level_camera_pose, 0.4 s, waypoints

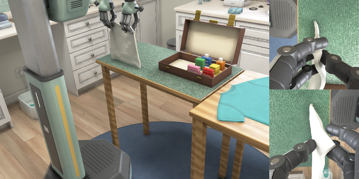R -45 433 1440, 0 100 -1, -71 -1 -70, 0, tips 0 -5 142, 23 26 147, 0 13 148, -23 26 147. L -184 442 1582, -1 100 0, 71 1 70, 0, tips 0 15 142, 23 10 142, 0 -2 147, -23 9 142. Base. Camera 1462, -4 49 87, 100 8 0
R489608610500600499429499430000t500500500i500500500m500500500r500500500 L454611646499600500571501570000t500500500i500500500m500500500r500500500 B500500500

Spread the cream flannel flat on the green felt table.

R496623617499600500430499428000t500506497i500499500m500489496 L460626652500600500570500571000t500488494m500513494r500501500
